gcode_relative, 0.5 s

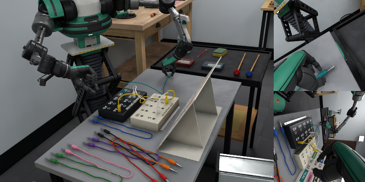R 601 -259 1017, 56 43 -71, -61 79 0, 8, tips 15 30 124, 16 63 125, 6 44 74, -10 40 66, -21 39 60. L 351 340 821, -3 5 -100, 80 60 0, 9, tips 15 -30 125, 15 -64 126, 6 -43 74, -10 -41 66, -21 -39 60. Base. Camera 1606 -675 1550, -76 47 -46, 55 83 -7

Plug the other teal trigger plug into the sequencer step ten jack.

T1 G91 G1 X0.0 Y0.0 Z0.0 A0.0 B0.0 C0.0 S8.1
T2 G91 G1 X-0.1 Y0.3 Z-6.9 A0.0 B0.0 C0.0 S7.6
T2 M100 (index) -0.2 1.0 -0.1
